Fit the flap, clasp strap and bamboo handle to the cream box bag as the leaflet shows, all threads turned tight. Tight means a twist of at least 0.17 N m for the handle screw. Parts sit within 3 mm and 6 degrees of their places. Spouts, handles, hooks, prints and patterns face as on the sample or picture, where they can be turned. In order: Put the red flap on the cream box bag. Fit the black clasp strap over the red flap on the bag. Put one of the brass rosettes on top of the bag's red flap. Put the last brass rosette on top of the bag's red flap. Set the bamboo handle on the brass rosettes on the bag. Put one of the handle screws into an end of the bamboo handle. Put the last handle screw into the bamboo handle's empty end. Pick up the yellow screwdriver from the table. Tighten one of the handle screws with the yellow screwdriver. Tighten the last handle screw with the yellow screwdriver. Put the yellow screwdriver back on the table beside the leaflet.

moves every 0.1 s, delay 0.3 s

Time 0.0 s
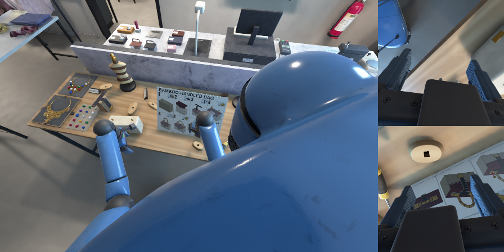C561 R513683335495599515411489544094e539647253 L412683321504599509464493593094e436642242 E461561

hold
L495498496502499501500
L487496491504498503500
L476493483507497506500
L465489476509496508500
L459488470509495509500
L456487467507495509500
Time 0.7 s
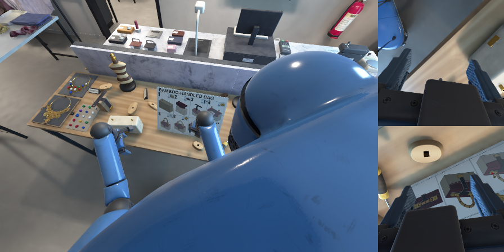C561 R513683335495599515411489544094e539647253 L407681317499599515462485591094e436644236 E461561

L454486466505494508500
L454486465502494507500
L455487465500494505500
L456487464498494503500
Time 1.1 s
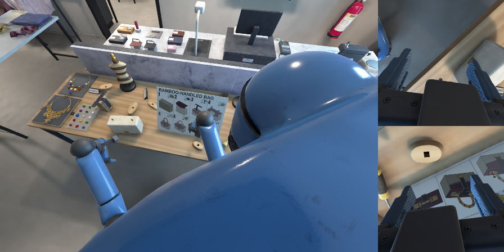C561 R513683336495599515411489544094e539647254 L388675303485595526458470586094e437647225 E461561

L456487464497495502500
L456487464497495502500
L456487464497494502500
L456487464497494502500
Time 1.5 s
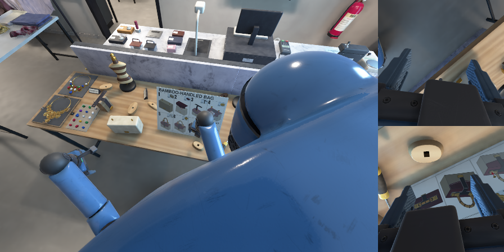C561 R513683335495599515411489544094e539647253 L368670287478595523452469582094e433647222 E461561

L458487466498495502500
L461488468499495503500
L468490474499496503500
L478492482499497503500
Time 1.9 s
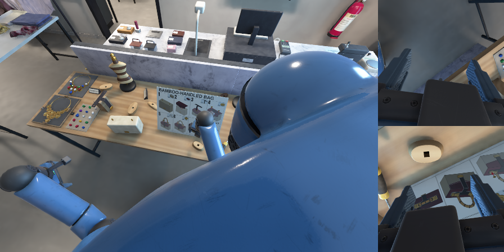C561 R513683335495599515411489544094e539647253 L349664272474595518447470579094e424645222 E461561

L488496490
hold
hold
L500499501
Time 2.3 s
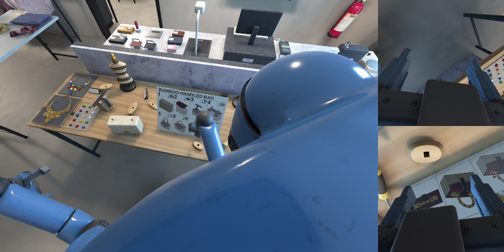C561 R513683335495599515411489544094e539647253 L338661263470594516444469577094e419643222 E461561

hold
B501501499
B504505492
B510514480
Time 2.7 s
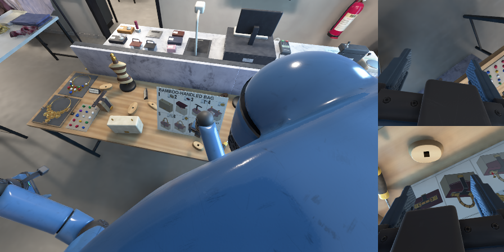C561 R513683335495599515411489544094e539647253 L338661263470594516444469577094e419643222 E461561

B517523466
B524531454
B530538443
B535543435
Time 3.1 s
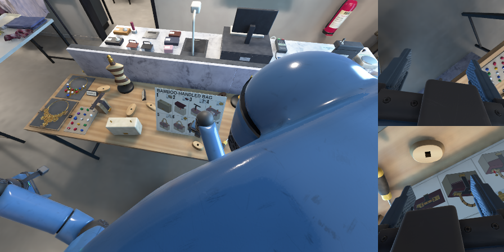C561 R512683335494599515411488544094e537647253 L337660263469594516444468577094e416643222 E461561

B538546430
B539547427
B539547427
B537545429
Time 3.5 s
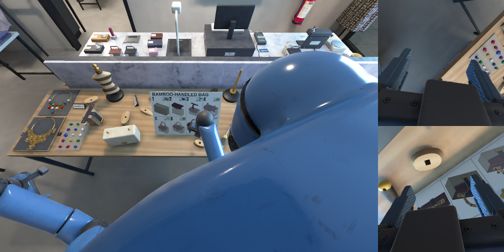C560 R513683336495599515411489544094e540647254 L338661263470594516444469577094e419643222 E461561

B535542434
B531537441
B525532451
B519525462
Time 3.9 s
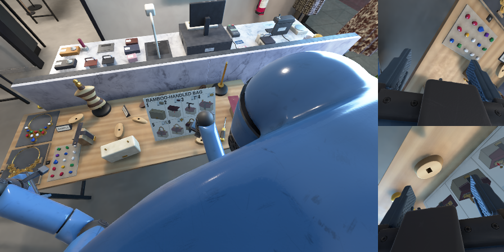C561 R513683336495599515411489544094e542647254 L338661263470594516444469577094e422643220 E461561

B512516475
B505507489
hold
hold
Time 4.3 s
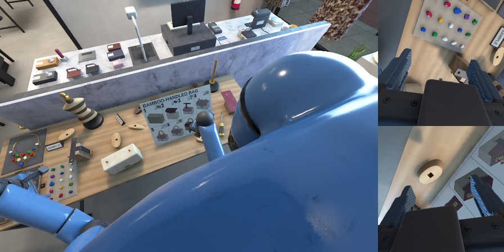C561 R513683335495599515411489544094e541647253 L339661263470594516444469577094e420643222 E461561

hold
hold
hold
hold
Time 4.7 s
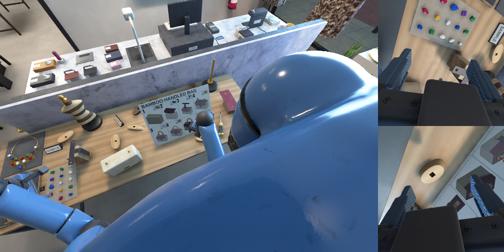C561 R512683335495599515411489544094e538647253 L338660263469594516444469577094e418643222 E461561

hold
hold
hold
R504498508501507501500
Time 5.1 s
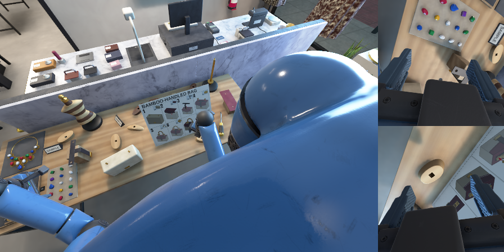C561 R513683335495599515411489544094e540647253 L338661263470594516444469577094e420643222 E461561

R507496518502516503500
R511494528503526505500
R517493535504533506500
R526493537505538507500
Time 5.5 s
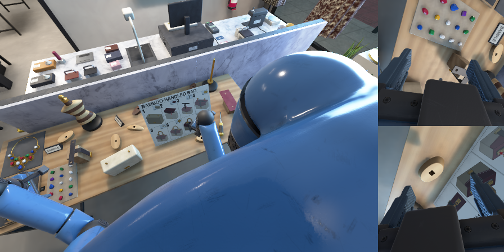C561 R514682339495598517417486554094e537647256 L338661263470594516444469577094e418643222 E461561

R534494535506541507500
R538495533505542508500
R539495532505542508500
R538496533503542508500
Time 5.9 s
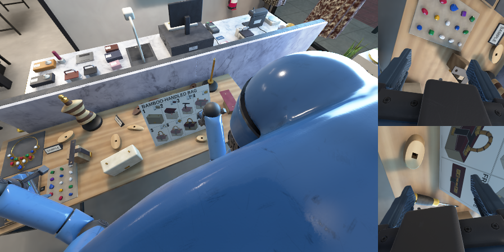C561 R527679356498596528467473591094e534649263 L338661263470594516444469577094e419643222 E461561

R537496533501542509500
R536496533498542510500
R535497533495541510500
R534498532492541509500
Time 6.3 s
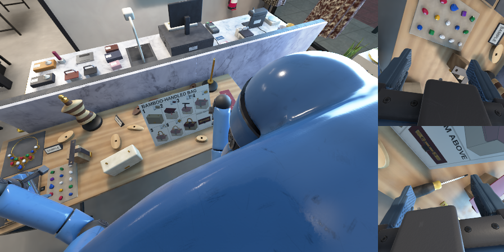C561 R542678369503595531524470592094e533649277 L338661263470594516444469577094e419643222 E461561

R533498529489540509500
R529497525488536508500
R525497522488532506500
R518497517490524504500
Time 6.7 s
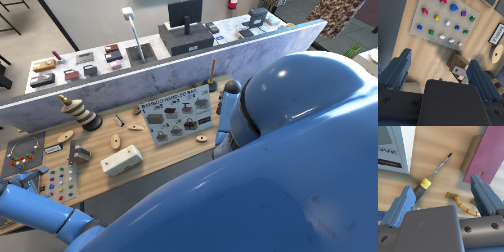C561 R558677384503599514581489557094e538646299 L338661263470594516444469577094e419643222 E461561

R511497510493515502500
R505499504497507501500
R501499501499502500500
hold
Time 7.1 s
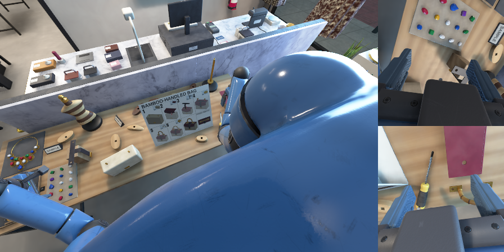C561 R565676390500600500596500529094e544639315 L338661263470594516444469577094e419643221 E461561

hold
R503506507
R506513514
R510519521
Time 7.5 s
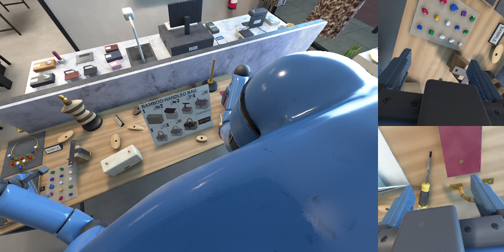C561 R565676391500600500596500529094e545638317 L338661263470594516444469577094e419643222 E461561

R512522527
R513523529501499500500
R513523527
R509521518
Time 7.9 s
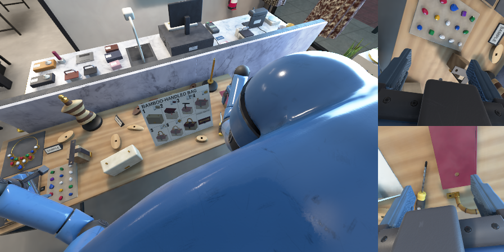C561 R569684399500600499596501529094e547633324 L338661263470594516444469577094e419643222 E461561

R504518508
R501514503
R500508501
R500504500
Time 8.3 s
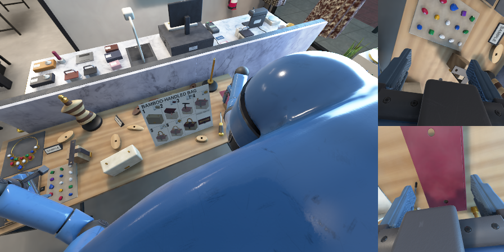C561 R573693407500600499595501530094e550627331 L338661263470594516444469577094e419643221 E461561

hold
hold
R500500500500500500480
hold
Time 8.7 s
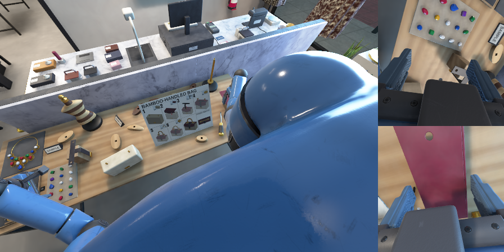C561 R573696408500600500595500530094e550627332 L338661263470594516444469577094e419643222 E461561

hold
hold
hold
hold
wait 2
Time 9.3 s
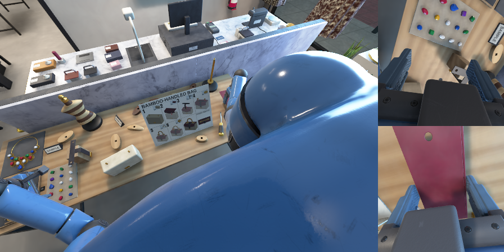C561 R573696408500600500595500530079e550627332 L338661263470594516444469577094e419643222 E461561

R501490500
R502478499
R505466494502502499500
R507459486504504498500
R507459476507507498500
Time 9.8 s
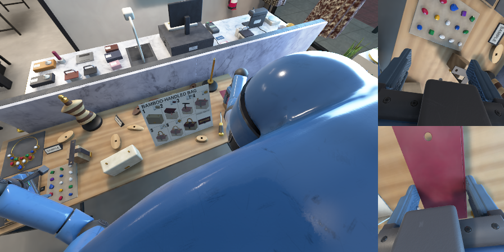C561 R573691408500600500595500530079e550627331 L338661263470594516444469577094e419643222 E461561

R506463468509509498500
R499466462510510498500
R488467459511511498500
R476473458511512499500
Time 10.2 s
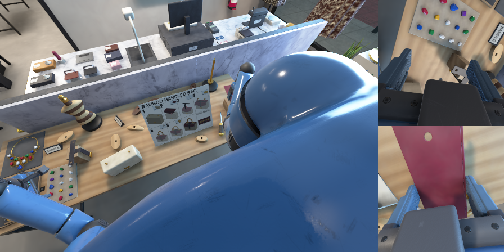C561 R576674398503599510598495520079e549636319 L338661263470594516444469577094e419643222 E461561

R464480460510511500500
R455486464509509502500
R451491467508508504500
R448495469507507506500
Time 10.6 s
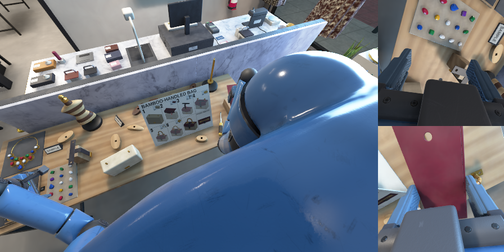C561 R566662381508596526600491502079e540645300 L338661263470594516444469577094e419643222 E461561

R446498471507506507500
R446500472506506509500
R444501473505506510500
R443501474503505511500
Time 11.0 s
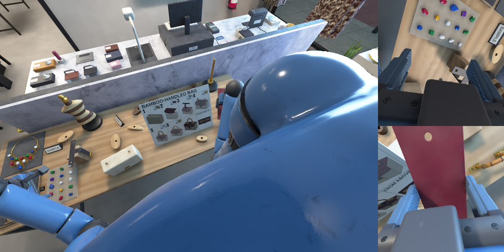C561 R544660367505593536600498491079e533649280 L338661263470594516444469577094e419643222 E461561

R442502474502504512500
R442502474501504513500
R442501475499504513500
R442501475497504513500
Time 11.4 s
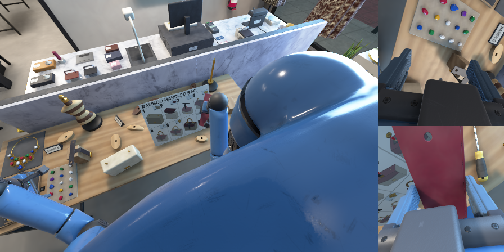C561 R520660356494591541597514483079e534649265 L338661263470594516444469577094e419643222 E461561

R441500475496504513500
R440499476495504513500
R440497477493504512500
R440496478492505511500
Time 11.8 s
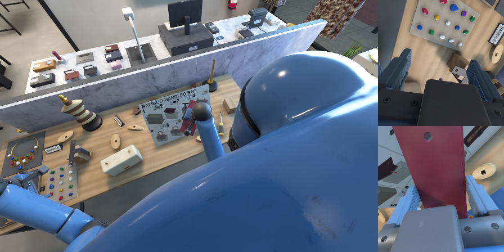C561 R495660344480590539592531475079e540648261 L338661263470594516444469577094e419643222 E461561

R439495480491505509500
R439493481490505507500
R439492483490505506500
R440492485491506504500
